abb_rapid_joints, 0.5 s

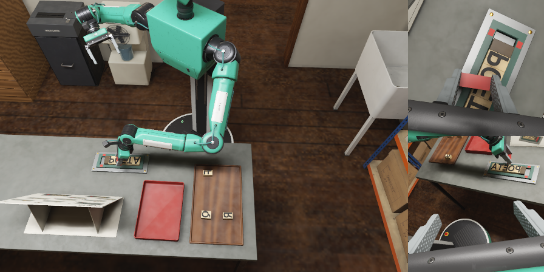R joints 2 70 26 142 -65 75 -5, 360 -253 385, 26 72 -65, 88 -46 -15, 110. L joints 57 24 -70 92 -130 71 20, 654 19 83, 34 -28 -90, -67 -74 -2, 44. Torso joints 745. Base. Camera 1016 796 1405, -45 -33 -83, -59 81 0
T_ROB_R: MoveAbsJ [2.2,70.0,26.1,142.5,-65.4,75.3,-4.9], vmax, fine, tool0;
T_ROB_R: g_MoveTo 110.0;
T_ROB_L: MoveAbsJ [56.6,23.7,-69.7,91.7,-130.0,71.1,19.7], vmax, fine, tool0;
T_ROB_L: g_MoveTo 43.9;
Set_torso [745.4];
Set_base [0.0,0.0,0.0];

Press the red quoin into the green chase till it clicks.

T_ROB_R: MoveAbsJ [2.3,70.2,26.0,142.6,-65.4,75.1,-4.7], vmax, fine, tool0;
T_ROB_L: MoveAbsJ [58.9,11.9,-71.1,75.3,-123.4,63.3,2.0], vmax, fine, tool0;
T_ROB_L: g_MoveTo 28.7;
